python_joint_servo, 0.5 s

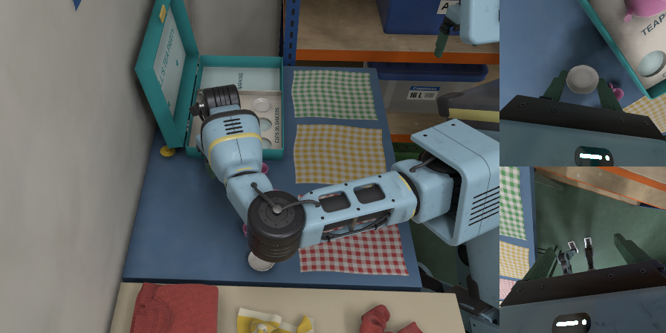R joints 142 36 -85 108 -74 99 -106, 478 -140 166, 0 0 -100, 0 -100 0, 110. L joints 111 88 -70 100 90 -92 19, 443 550 55, 4 -1 -100, 12 -99 1, 57. Torso joints 253. Base. Camera -296 833 948, 60 -28 -75, -43 -90 0
right.servo_j([2.470, 0.624, -1.488, 1.882, -1.290, 1.728, -1.852])
right.gripper.move(0.110)
left.servo_j([1.938, 1.544, -1.229, 1.749, 1.574, -1.605, 0.325])
left.gripper.move(0.057)
torso.move(0.253)
base.move(0.000, 0.000, 0.000)

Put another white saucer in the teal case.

right.servo_j([2.466, 0.624, -1.490, 1.882, -1.293, 1.725, -1.853])
left.servo_j([2.063, 1.364, -1.245, 1.740, 1.559, -1.719, 0.400])
left.gripper.move(0.054)
torso.move(0.255)
